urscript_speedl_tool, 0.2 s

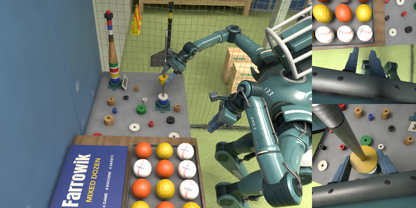R 66 826 1159, -64 71 -30, -42 0 91, 56. L 224 684 660, -40 91 11, 27 0 96, 24. Base. Camera 1030, 2 66 75, 100 -2 0

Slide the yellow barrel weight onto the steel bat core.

speedl(in_tool([-0.156, 0.001, 0.161, 0.00, 0.00, 0.00]), a=5) # right
rq_move(161) # right
speedl(in_tool([0.000, 0.000, 0.000, 0.00, 0.00, 0.00]), a=5) # left
rq_move(198) # left
set_base([0.000, 0.000, 0.00])
